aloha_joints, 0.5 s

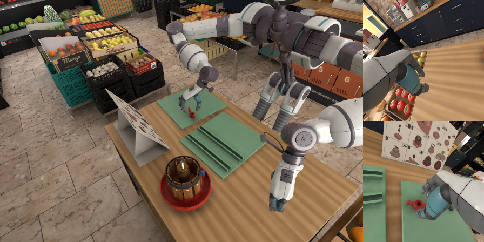R joints 106 50 -103 133 41 -97 119, 570 -175 929, 0 0 -100, 84 -55 0, 52, tips 22 22 153, 34 94 154, 9 94 155. L joints 136 74 -121 105 58 -66 73, 720 534 1043, 0 0 -100, -83 -55 0, 12, tips 21 -35 153, 23 -81 155, 8 -54 92. Torso joints 484. Base. Camera 1136 698 1806, -36 -64 -68, -82 56 -10
[2.375, 1.297, -2.112, 1.828, 1.020, -1.149, 1.267, 0.10, 0.021, -0.035, 0.153, 0.023, -0.081, 0.155, 0.008, -0.054, 0.092, 1.842, 0.879, -1.806, 2.324, 0.721, -1.701, 2.077, 0.44, 0.022, 0.022, 0.153, 0.034, 0.094, 0.154, 0.009, 0.094, 0.155, 0.484, 0.000, 0.000, 0.000]

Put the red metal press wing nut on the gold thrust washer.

[2.375, 1.297, -2.112, 1.830, 1.019, -1.150, 1.268, 0.10, 0.021, -0.035, 0.153, 0.023, -0.081, 0.155, 0.008, -0.054, 0.093, 1.796, 0.863, -1.824, 2.296, 0.669, -1.695, 2.094, 0.44, 0.022, 0.022, 0.153, 0.034, 0.093, 0.155, 0.009, 0.094, 0.154, 0.484, 0.000, 0.000, 0.000]
